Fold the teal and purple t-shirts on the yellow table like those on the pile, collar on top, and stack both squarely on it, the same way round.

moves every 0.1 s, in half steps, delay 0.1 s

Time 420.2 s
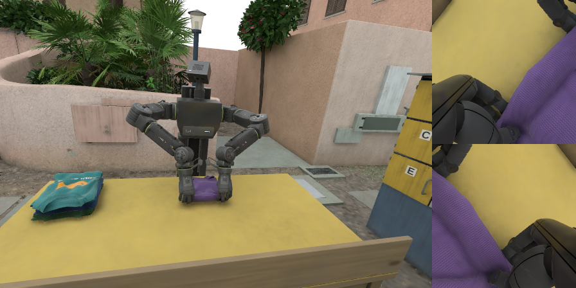C520 R482637446489596526536528411002t515531603i518546605m506544605r489540603l477540592e412559487 L517637453499596528496472596003t516469603i522453605m502453605r489457603l476457592e559563516

R497504503m498489494 L496504502
R497496503 L497494503
R497484503497500500500 L497482503497500500500
R497470503496500499500 L498470506
R497458503494500498500 L498460506494500501500
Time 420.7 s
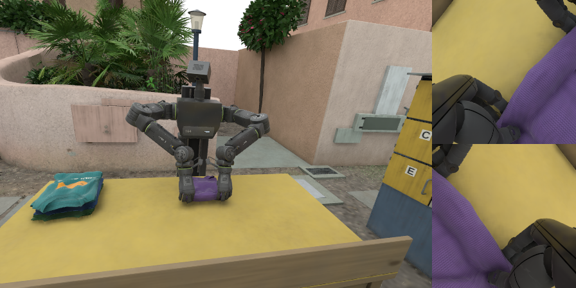C520 R482636446489596526536528411002t515531603i518546606m506544605r489539603l477540592e411558487 L517635453499596528496472596003t516469603i522453605m503453605r490457602l477457592e559562516

R495452506493500496500 L496452507493500499500
R494450508493500496500 L495450509491500498500t501473487r500502500
R492450509493500496500 L495450509491500498500
R494452511493500496500e516464503 L495452512493500499500e540470527
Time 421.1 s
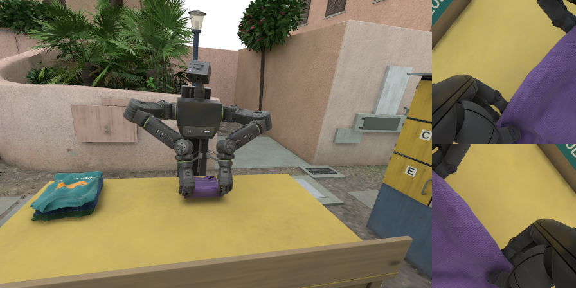C520 R482627447491597522537523410002t515531603i518546606m506544605r489539603l477540592e408553488 L517627454500597523496477597003t516469604i522453605m503454605r489458603l477457592e562557518

R495458512493500496500 L495458512493500499500i495516493
R495466512 L497466510494500501500m501509496l500501500
R495480509 L496480507
L497490503r500502499
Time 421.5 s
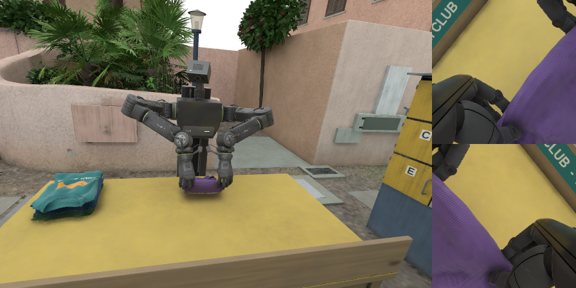C520 R482621448492598518537520409002t515531603i518546606m506544605r489539603l477540592e406550489 L516621456499598520496480598003t517469604i524453605m503453605r489458603l477458592e563553520

Li492515494
hold
Li494517493
Lt501474487i501519492
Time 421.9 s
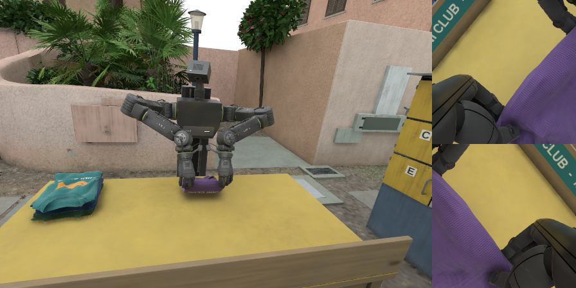C520 R481621448493598518537520409002t515531603i518546606m506544605r489539603l477540592e405549490 L516620456499598520496480598002t515467603i514451606m503455605r489459602l477458592e564553520

Lr500501500
hold
Lm501509496l500501500
Lt499473486
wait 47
R496490505497498500500 L496490505497500500500
R494478508496498499500 L496478507496500499500
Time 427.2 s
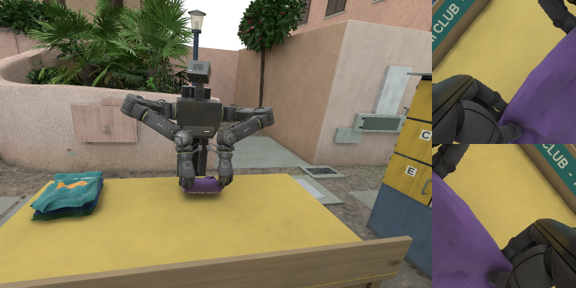C520 R481620448492598518537520409002t515531603i518546606m506544605r489539603l477540592e405549490 L516620456499598520496480598002t518468604i521452606m504455605r489460602l477459592e564552520

R493464512493500496500 L495464512493500499500
R493454515493500496500 L493456515493500499500
R492448516491500495500 L493448518493500499500
R492444519491500495500e514460509 L493444521492500501500
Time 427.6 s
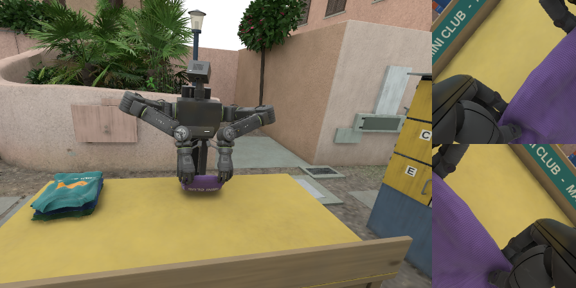C520 R481614450494599514538515409002t515531603i518546606m506544605r489539603l477540592e402546491 L516614458499599515496484599002t518468604i521452606m504455605r489460602l477459592e566549522

R492440522490498497500 L492440522490500500500e541468539
R490436525490500497500 L492436525490500500500e541466542
R490434528490500497500 L493434528490500500500e540464543
R489432529493500496500 L491434529491500498500
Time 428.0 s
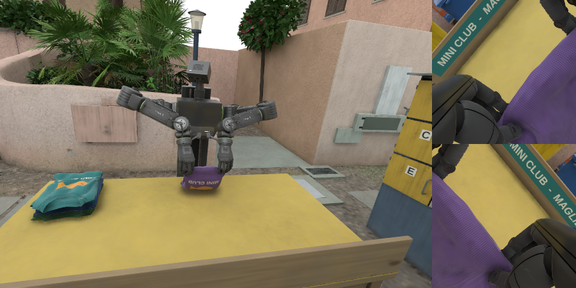C520 R480604453496600508538509408002t515531603i518546606m506544605r489539603l477540592e398540494 L515604461499600510495490599002t518468604i521452606m504454605r489460602l477459592e568543525

R489432529493500496500 L490432531491500498500
R489432529493500496500 L490432531491500498500
R490434528493500496500 L491432529493500499500
R490434525494500498500 L492432525493500499500
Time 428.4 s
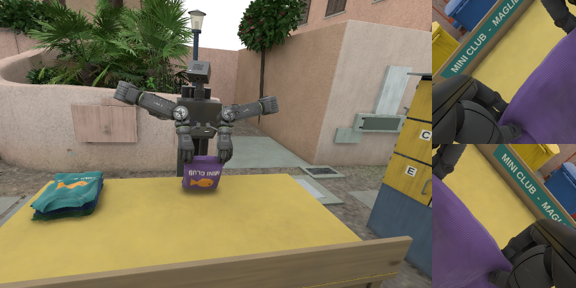C520 R479595457498600505538505408002t515531603i518546606m506544605r489539603l477540592e394536497 L514595465500600505495495600002t518468604i521452606m504454606r489460602l477459592e569539528

R492434519494500498500 L495434519494500501500
R493436515e526458509 L493436515494500501500
R494440513497500497500 L494440513
R494444511 L494444511496500499500
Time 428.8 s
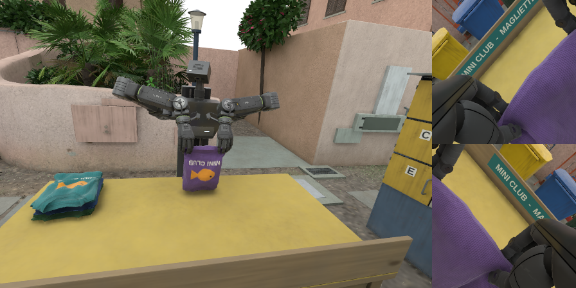C520 R479584460499600501538502408002t515531603i518546606m506544605r489539603l477540592e391532500 L514584468500600502495498600002t518468604i521452606m504454606r489460602l477459592e571534532

R495450509497500497500 L496450507e528480539
R495458506 L496458505e525480539
R495472503 L496470502e525484536
L496484502
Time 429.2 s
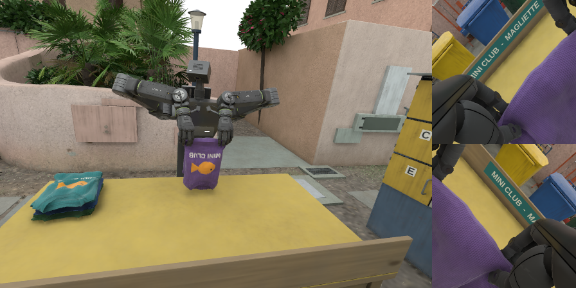C520 R478576462500600500538500408002t515531603i518546606m506544605r489539603l477540592e390529503 L514576469500600500495500600002t518468604i521452606m504454606r489460602l477459592e570529534

hold
hold
hold
hold
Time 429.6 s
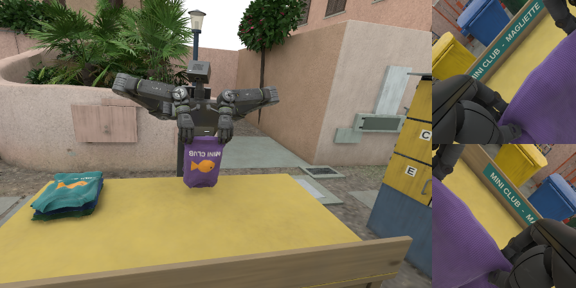C520 R478575462500600500538500408002t515531603i518546606m506544605r489539603l477540592e390529503 L514575469500600500495500600002t518468604i521452606m504454606r489460602l477459592e569527535

hold
hold
R496498502 L497496500
R496486502e542468490 L497486500e535500521
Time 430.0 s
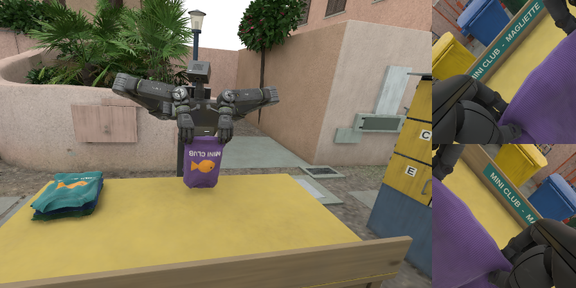C520 R478575462500600500538500408002t515531603i518546606m506544605r489539603l477540592e390529503 L514575470500600500495500600002t518468604i521452606m504454606r489460602l477459592e569527535

R496470502e542450490 L497470500e535482521
R494452501e542434490 L497452500e533464522
R494436501e540426492 L497436500e532454524
R494432501e540426492 L497432500e532452524
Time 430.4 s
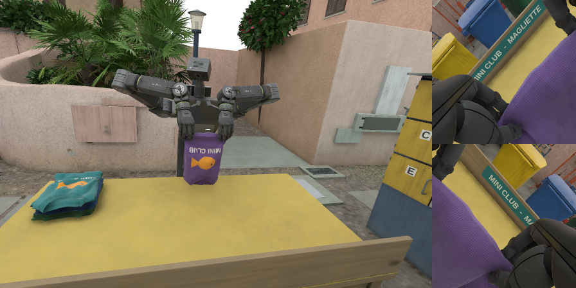C520 R478570462500600500538500408002t515531603i518546606m506544605r489539603l477540592e390525504 L514570469500600500495500600002t518468604i521452606m504454606r489460602l477459592e569524535

R494436501e542428490 L497436500e535454524
R496440502e543428489 L497440500e535456524
R497446500e543428489 L497444500e535456524
R497446500e543428489 L497446500e535458524
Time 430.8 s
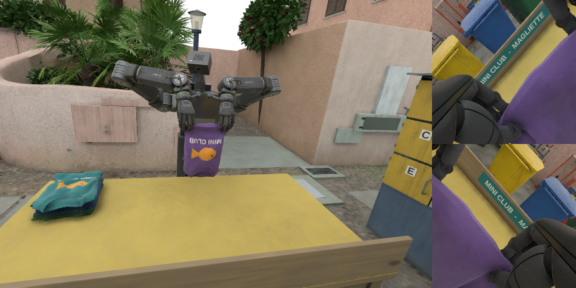C520 R478558462500600500538500408002t515531603i518546606m506544605r489539603l477540592e390513504 L514558469500600500495500600002t518468604i521452606m504454606r489460602l477459592e569512535

R494448501e543430489 L497448500e535458524
R494448501e541432488 L497448500e536460522
R494454501e543432486 L496452499e536460522
R494464501e544438484 L494464501e537466521
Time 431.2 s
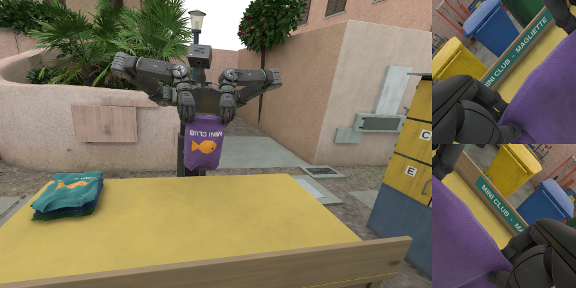C520 R478551462500600500538500408002t515531603i518546606m506544605r489539603l477540592e390507504 L514551470500600500495500600002t518468604i521452606m504454606r489460602l477459592e569506535

hold
L497492500
hold
hold
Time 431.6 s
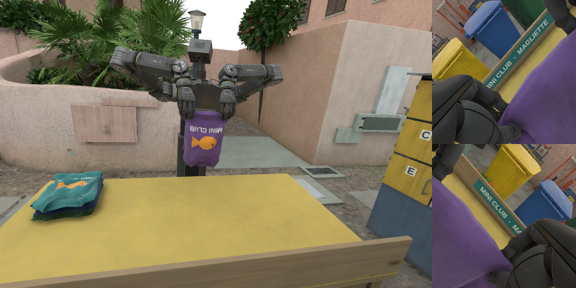C520 R478548462500600500538500408002t515531603i518546606m506544605r489539603l477540592e389501504 L514548469500600501495499600002t518468604i521452606m504454606r489460602l477459592e569500534

hold
hold
hold
hold
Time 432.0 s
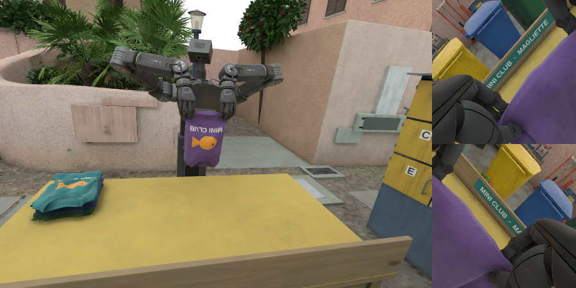C520 R478548462500600500538500408002t515531603i518546606m506544605r489539603l477540592e389501504 L514548469500600500495500600002t518468604i521452606m504454606r489460602l477459592e569500535

hold
hold
hold
hold
hold
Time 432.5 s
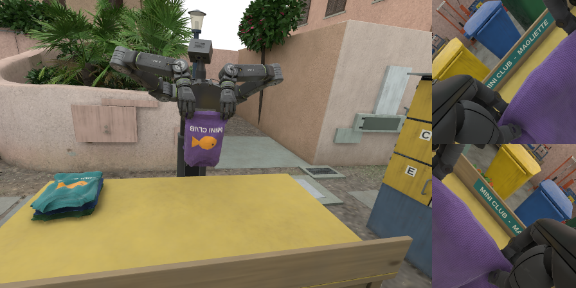C520 R478548462500600500538500408002t515531603i518546606m506544605r489539603l477540592e389501504 L514548469500600500495500600002t518468604i521452606m504454606r489460602l477459592e569500535

hold
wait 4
B500496500
B500488500
B500479500
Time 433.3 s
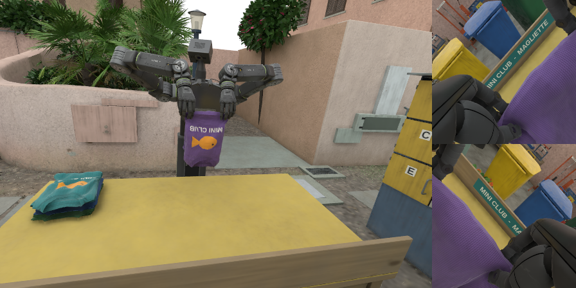C520 R478548462500600500538500408002t515531603i518546606m506544605r489539603l477540592e389501504 L513548469500600500495500600002t518468604i521452606m504454606r489460602l477459592e569500534

B499470500
B499462500
R492500501 B499454500
B499448500
